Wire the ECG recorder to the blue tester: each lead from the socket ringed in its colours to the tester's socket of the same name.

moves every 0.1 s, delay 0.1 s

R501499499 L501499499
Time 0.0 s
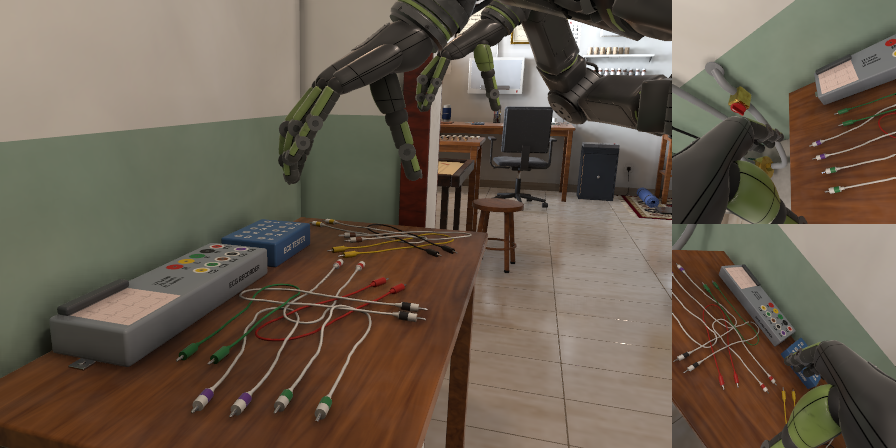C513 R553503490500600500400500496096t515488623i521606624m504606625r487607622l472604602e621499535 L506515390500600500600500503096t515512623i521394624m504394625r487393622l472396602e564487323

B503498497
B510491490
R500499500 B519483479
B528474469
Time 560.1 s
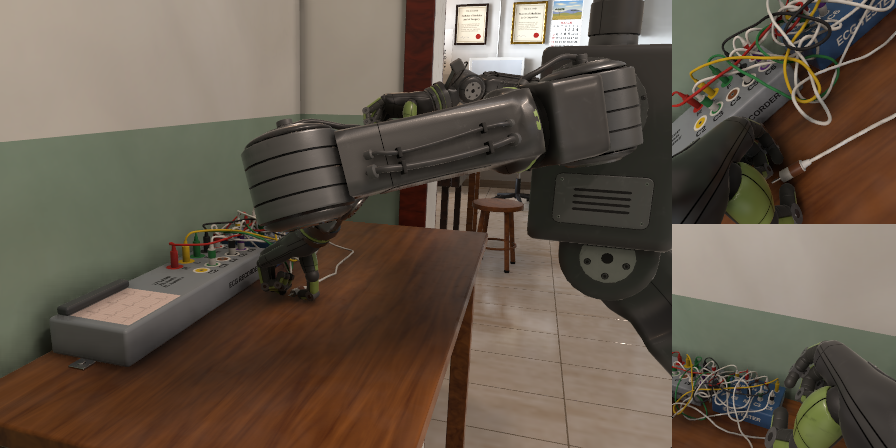C513 R524521546451576458413462532013t517527606i517567608m506543574r490540566l479539560e643503576 L485581472505600508587500450013t517473606i517433607m507456575r490460566l479461559e493517380

L500501499
hold
Lt501495501i500504501
hold
Li500504500
Lt500498500i501505500
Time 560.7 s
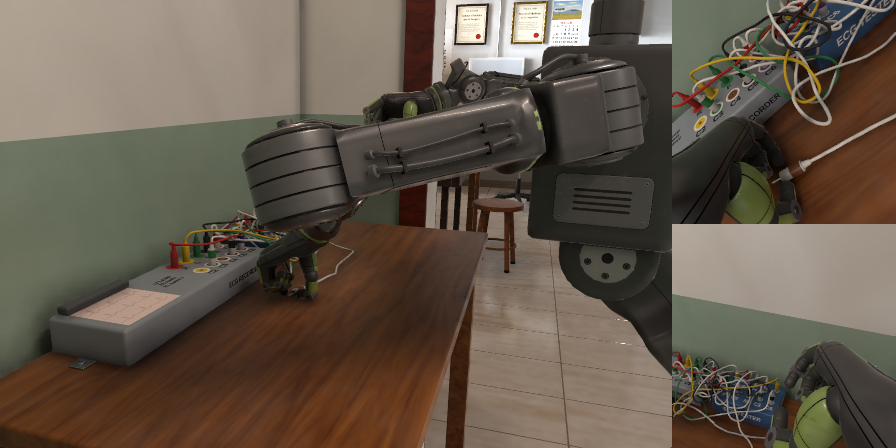C513 R524521546451576458413462532013t517527606i517567608m506543574r490540566l479539560e643502576 L485581472505600508587500450008t518469607i518437608m507457575r490460566l479461559e493517380

Li501505500
Lt500498500i501505500
Lt500497500i500505500
Lt500497500i500505500
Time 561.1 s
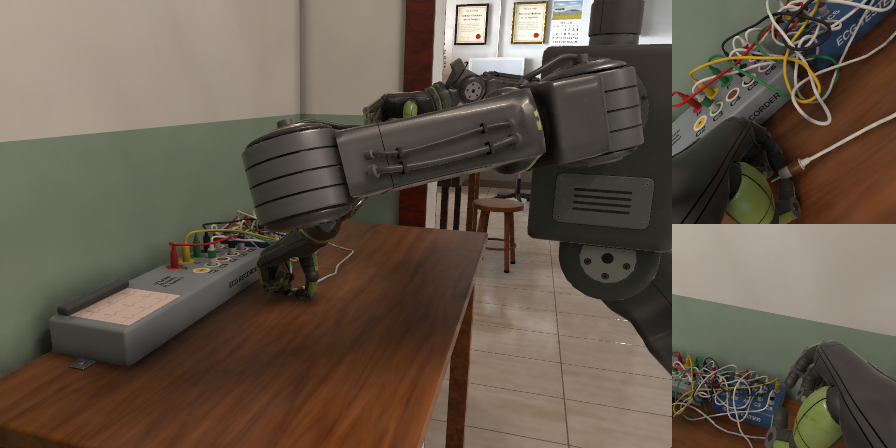C513 R524521546451576458413462532013t517527606i517567608m506543574r490540566l479539560e643503576 L485581472505600508587500450003t517467606i519442608m507456575r490460566l479461559e493517380

Lt500499499i500501499m500500499r500500499
Lt501496497i501504497m500500497r500500497l500500498
L501501498t501492495i501507495
Lm500500497r500500497l501500497
Lt501492497i502508497m500500497r500500497
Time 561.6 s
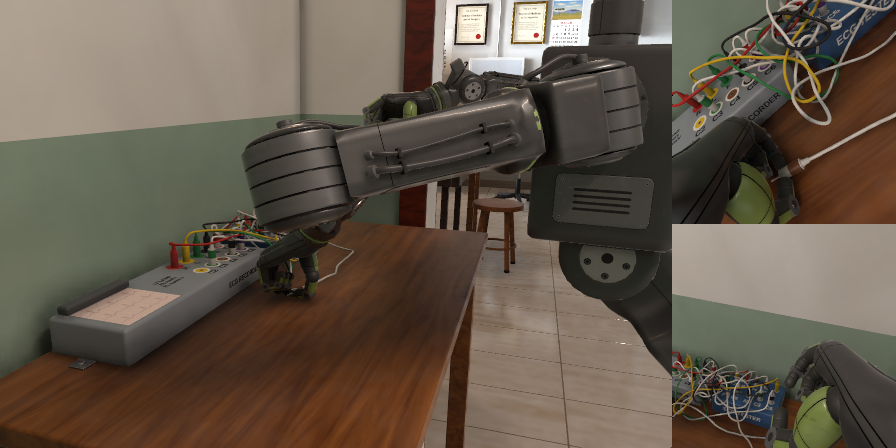C513 R524521546451576458413462532013t517527606i517567608m506543574r490540566l479539560e643503576 L485581472505600508587500450001t518466605i519443607m507456572r490460564l479461558e493517380

L500500499m500500497r500500497l501499497
L500501499m500500497r500500497
Lm500500497r500500497l500500498
Li500508496m500500497r500499497l500500498
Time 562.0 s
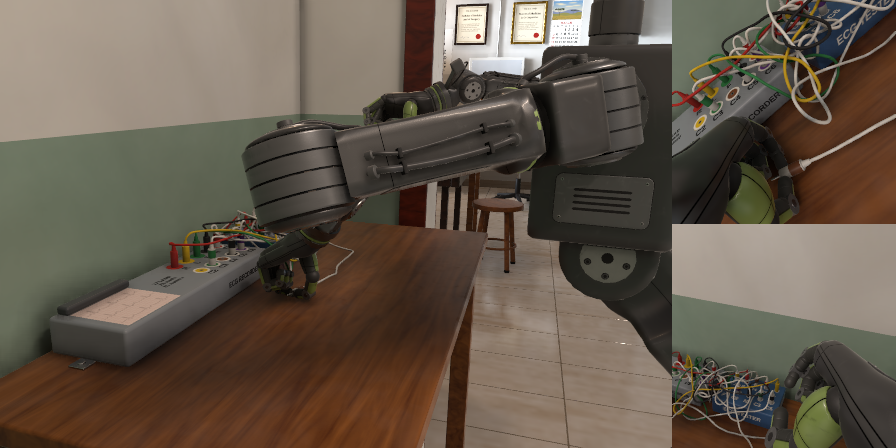C513 R524520546451576458413462532013t517527606i517567608m506543574r490540566l479539560e643502576 L485581472505600508587500450000t518465605i520444607m507456569r490460561l479460555e493517380

hold
Lm500500497r500499498l500499498
L500500499
hold
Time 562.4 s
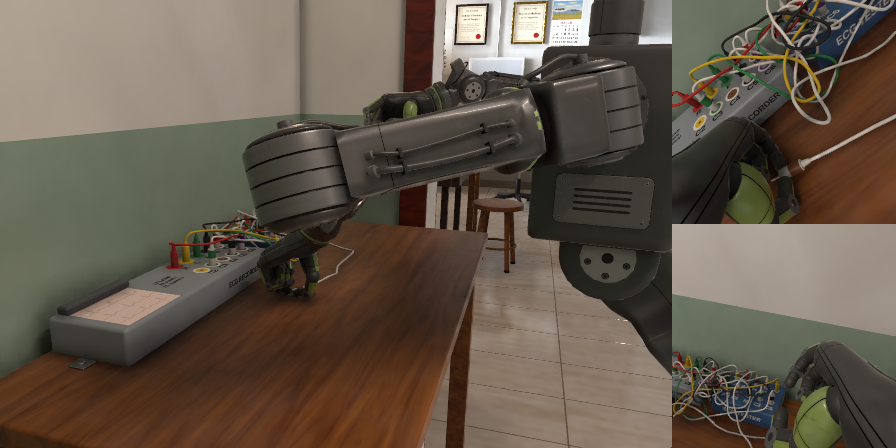C513 R524521546451576458413462532013t517527606i517567608m506543574r490540566l479539560e643502576 L485581472505600508587500450000t518465606i519444607m507456565r490459558l479460553e493517380

Lm500499499r500499499l500499499
hold
hold
R498500494t499494501i499506500 L500498499r499499499
R495501489 L500495499
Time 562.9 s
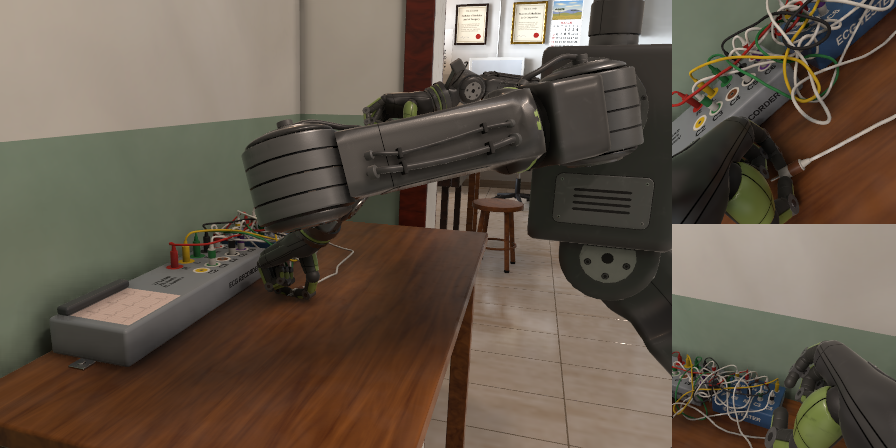C513 R524521546451576458413462533013t517527606i517567608m506543574r490540566l479539560e643503576 L485581472505600508587500450001t518465606i519444607m507455563r490458556l478458551e493517380

R490504481 L500488499
R486506474t500498500 L500482500501501499500
R482508467 L499475501502503496500
R479509462 L498469501503504491500
